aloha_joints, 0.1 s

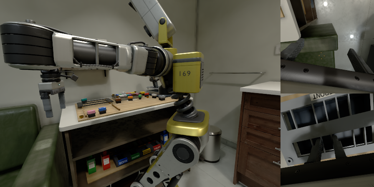R joints 94 83 -97 78 -103 93 111, 364 -611 896, -12 -23 -97, -89 45 0, 27. L joints 104 74 -101 107 -86 91 -107, 403 364 927, 0 0 -100, -65 76 0, 110. Torso joints 355. Base. Camera -172 624 1075, 50 -84 -18, -86 -51 -4
[1.812, 1.289, -1.767, 1.865, -1.496, 1.587, -1.863, 1.00, 1.637, 1.457, -1.686, 1.366, -1.800, 1.619, 1.945, 0.25, 0.355, 0.000, 0.000, 0.000]

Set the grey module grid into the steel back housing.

[1.812, 1.290, -1.767, 1.865, -1.497, 1.587, -1.863, 1.00, 1.625, 1.456, -1.690, 1.365, -1.799, 1.605, 1.949, 0.00, 0.355, 0.000, 0.000, 0.000]
